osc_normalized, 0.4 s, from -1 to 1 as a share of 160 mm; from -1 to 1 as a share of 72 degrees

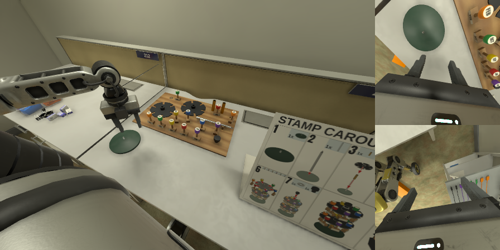R 57 -572 282, 0 0 -100, 0 -100 0, 110. L 289 418 122, 0 -1 -100, 80 -60 0, 57. Base. Head 31 45. Camera 109 43 476, 61 37 -70, 52 -85 0

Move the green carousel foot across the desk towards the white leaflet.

[0.000, 0.000, 0.000, 0.000, 0.000, 0.000, -1.00, -0.083, 0.375, -0.156, 0.004, -0.002, 0.000, 0.53, 0.000, 0.000, 0.000, 0.000, 0.000]
